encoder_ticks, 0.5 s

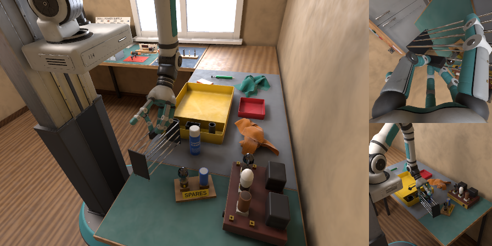R joints -17 49 132 107 -47 -89, 367 -89 202, -2 -73 -68, 100 -1 -1, 8, tips 0 -13 145, 94 -31 143, 5 11 146, -6 9 146, -99 -33 140. Torso joints 871. Base. Camera 636 -552 632, -26 74 -62, 96 29 -6
1856,2603,3553,3267,1516,1034,8,0,-13,145,94,-31,143,5,11,146,-6,9,146,-99,-33,140,871,0,0,2048

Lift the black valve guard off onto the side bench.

1855,2659,3526,3240,1528,1073,26,-1,19,120,90,-30,145,-6,-18,123,12,-22,115,-99,-33,140,871,0,0,2048
